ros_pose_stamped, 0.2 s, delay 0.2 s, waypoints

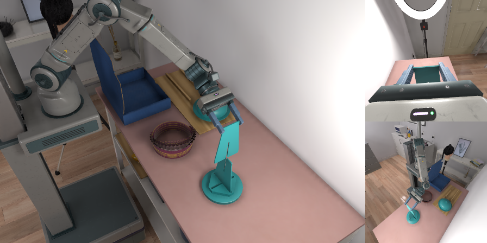R 500 -517 346, 4 -91 -41, -100 -4 -1, 65. Base. Camera 13 -1092 1097, 34 62 -70, 88 -48 0
pose: {position: {x: 0.5003, y: -0.5169, z: 0.3463}, orientation: {x: 0.604, y: -0.584, z: 0.394, w: 0.373}}
gripper: {position: 0.0650}
base: {forward: 0.0000, left: 0.0000, turn_left: 0.000}

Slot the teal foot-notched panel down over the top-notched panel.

pose: {position: {x: 0.5000, y: -0.5168, z: 0.2969}, orientation: {x: 0.599, y: -0.583, z: 0.402, w: 0.374}}
gripper: {position: 0.0550}
